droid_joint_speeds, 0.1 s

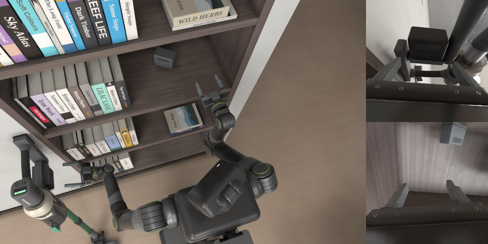R joints 49 -9 136 -15 -92 -13, 566 -141 1271, 100 5 1, -4 98 -19, 82. L joints 7 26 72 88 85 -89, 443 615 915, 7 89 45, -98 -1 18, 110. Torso joints 696. Camera -32 215 2300, 39 -17 -91, -30 -95 5

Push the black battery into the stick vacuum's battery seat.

[0.00, -0.01, 0.00, -0.01, 0.00, -0.01, 0.26, -0.03, -0.23, 0.00, -0.22, 0.08, 0.03, 0.00, 0.000]
